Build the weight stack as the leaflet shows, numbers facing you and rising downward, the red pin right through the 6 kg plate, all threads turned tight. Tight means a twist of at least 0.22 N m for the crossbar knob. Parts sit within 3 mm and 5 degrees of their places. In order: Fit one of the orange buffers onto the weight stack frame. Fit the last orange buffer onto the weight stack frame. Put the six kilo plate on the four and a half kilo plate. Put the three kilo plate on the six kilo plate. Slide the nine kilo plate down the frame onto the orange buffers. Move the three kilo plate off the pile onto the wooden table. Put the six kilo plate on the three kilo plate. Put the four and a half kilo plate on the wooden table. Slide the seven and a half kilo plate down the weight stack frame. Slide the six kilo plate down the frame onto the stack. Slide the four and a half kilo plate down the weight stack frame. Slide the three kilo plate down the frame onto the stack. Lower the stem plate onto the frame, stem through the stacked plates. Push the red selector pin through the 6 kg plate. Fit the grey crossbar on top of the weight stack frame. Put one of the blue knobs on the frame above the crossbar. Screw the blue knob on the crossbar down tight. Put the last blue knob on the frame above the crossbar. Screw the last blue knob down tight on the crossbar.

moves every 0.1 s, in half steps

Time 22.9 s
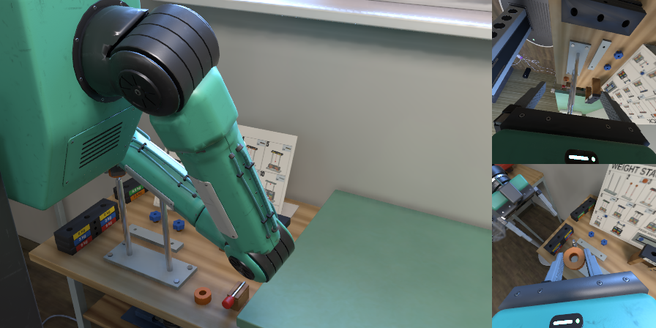C529 R421654522480571568596500528040e504644433 L389669546557577469548499588110e304630486

R502500497
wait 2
R496502517
R490506539
R486506549
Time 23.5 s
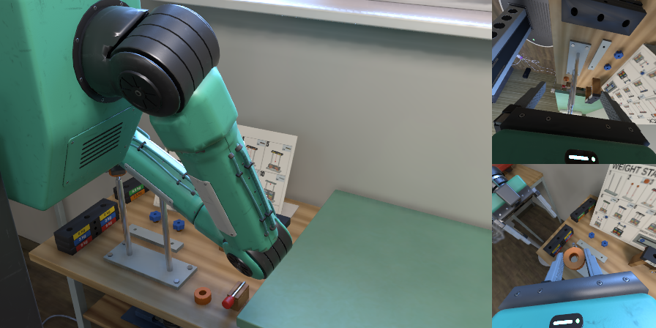C529 R420655526480571568596500528040e502644436 L389668546557577470548499588110e304630486

R486508549
R487516540
R492522529e485500511
R497530512e489504498
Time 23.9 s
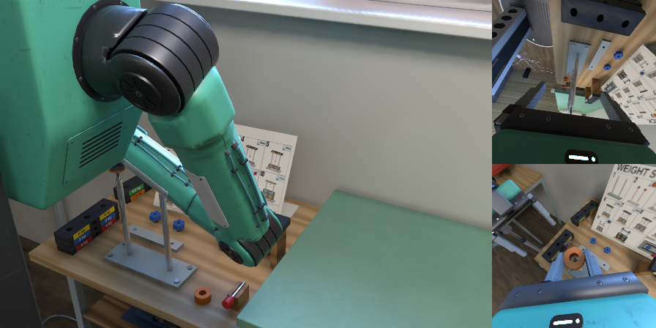C529 R418658535480571568596500528040e498643442 L388669546557577469548499588110e304630486

R500534500e497504491
R502532497e501504491
R502526497e500502493
R499524497e500502493
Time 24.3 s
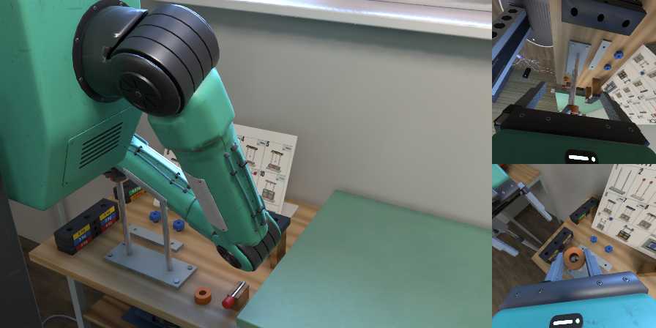C529 R418666536480570568596500528040e498644439 L389669546557577469548499588110e304630486

R499522497e499502494
R501524496
hold
hold
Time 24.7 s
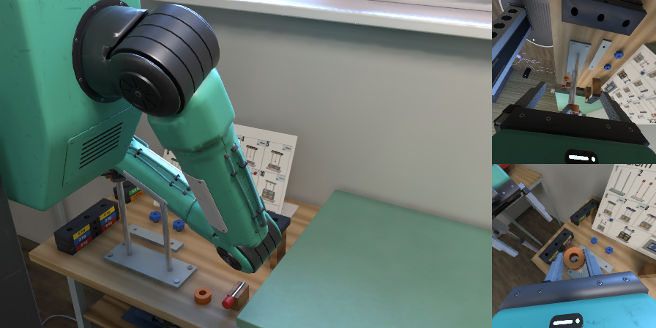C529 R418666536480569569596500528040e498644439 L389669546557577470548499588110e305630486

R501524496
hold
R498516496
R496508495
R497506493
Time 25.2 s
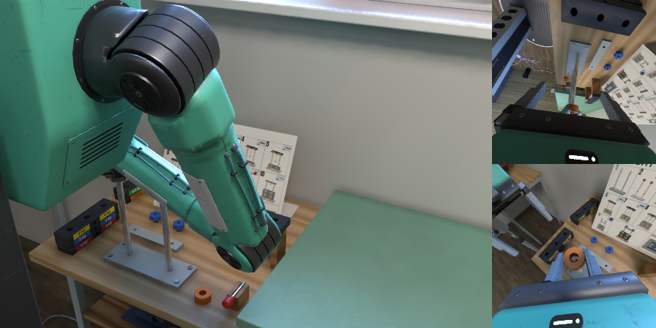C529 R417666536480570569596500528040e498644439 L389669546557577469548499588110e304631486

R501506491
R506506492
R507506493
R507506497
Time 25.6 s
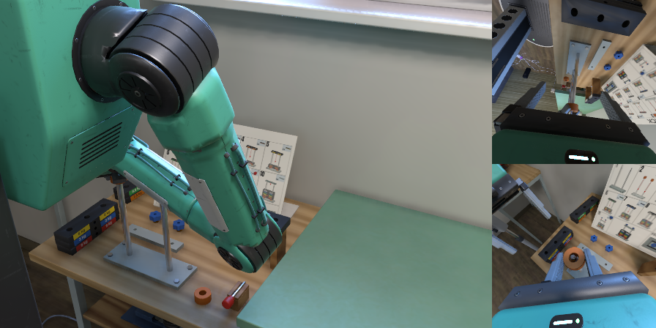C529 R418667535480571568596500528040e499644439 L388669546557577470548499588110e304630486

R504498505
R503498507
R500496507
R498496506
